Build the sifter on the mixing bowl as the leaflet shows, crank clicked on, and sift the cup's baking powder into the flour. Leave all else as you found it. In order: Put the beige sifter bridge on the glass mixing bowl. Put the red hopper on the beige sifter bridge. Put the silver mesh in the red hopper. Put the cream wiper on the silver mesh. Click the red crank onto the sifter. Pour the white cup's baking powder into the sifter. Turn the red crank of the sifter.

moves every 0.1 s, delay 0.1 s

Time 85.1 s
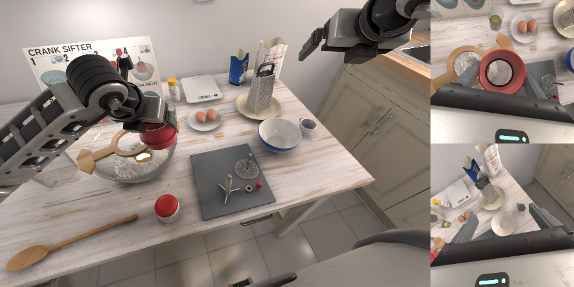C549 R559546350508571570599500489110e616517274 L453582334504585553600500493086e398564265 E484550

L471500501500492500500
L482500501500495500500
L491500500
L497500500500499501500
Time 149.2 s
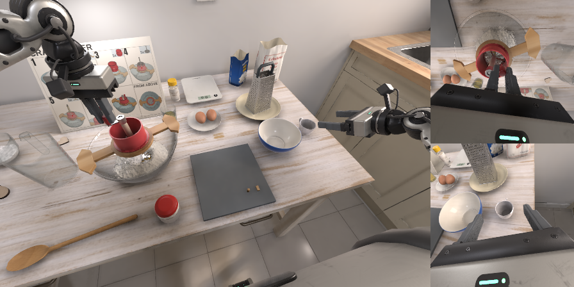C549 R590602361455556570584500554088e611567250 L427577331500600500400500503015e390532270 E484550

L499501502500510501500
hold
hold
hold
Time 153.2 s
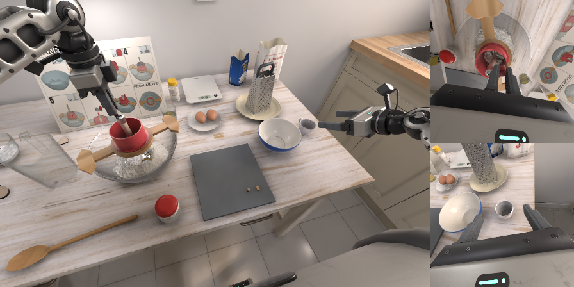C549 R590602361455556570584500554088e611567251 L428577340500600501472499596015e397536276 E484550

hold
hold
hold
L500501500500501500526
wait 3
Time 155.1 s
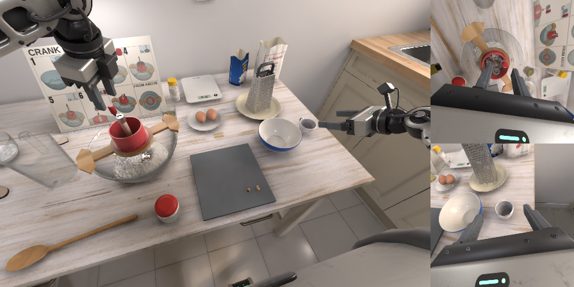C549 R591602361455556570584500554088e612567250 L429566337479596516520489597041e395527274 E484550

L504494496505525513540
L504494496505524512524
L505494496505524512500
L505493496505524513500
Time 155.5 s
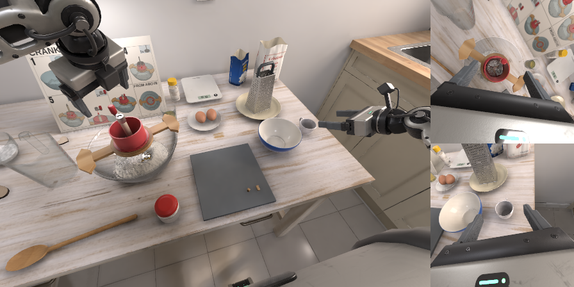C549 R591602361455556570584500554088e612567250 L431563335470589533557489582100e392525272 E484550

L505493496505523512500
L504494496504520511500
L504496497503516508500
L503497498502511505500
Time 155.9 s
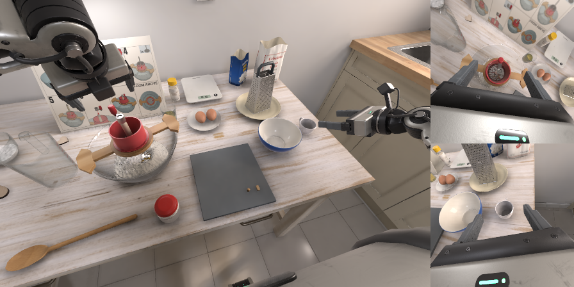C549 R590602361455556570584500554088e612567251 L433560333468581550582497557100e389523269 E484550

L502499499501506503500
hold
L500500500
hold
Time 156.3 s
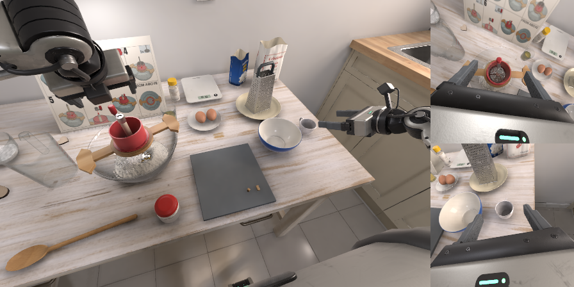C549 R591602361455556570584500554088e612567250 L434560333469578555588501548100e388522268 E484550

hold
hold
hold
hold
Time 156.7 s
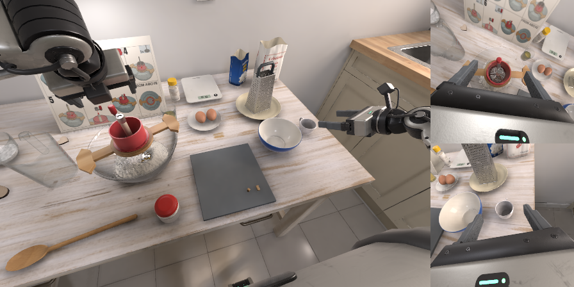C549 R590602361455556570584500554088e612567250 L434560333469578555588500548100e388522268 E484550

hold
hold
hold
hold
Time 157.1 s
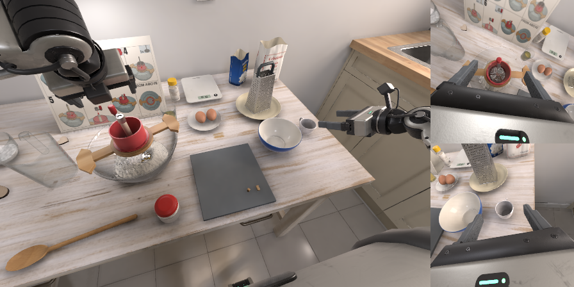C549 R590602361455556570584500554088e612567250 L434560333469578555588500548100e388522268 E484550

done
